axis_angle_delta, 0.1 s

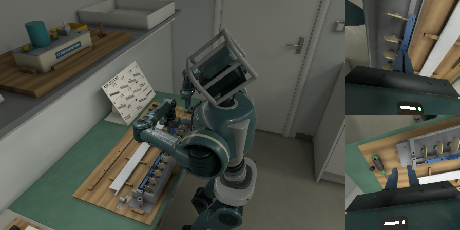R 313 -393 969, 0 -1 -100, 1 100 -1, 26. L 344 -175 902, -1 0 -100, 100 -1 -1, 3. Base. Camera -109 844 1828, 32 -75 -58, -93 -37 -3

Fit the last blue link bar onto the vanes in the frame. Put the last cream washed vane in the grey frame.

right position: 0.0 0.0 0.0
left position: 0.1 0.0 -0.5; rotation: -0.02 0.00 1.00 0.5; gripper: 0.0
base: 0.0 0.0 0.0
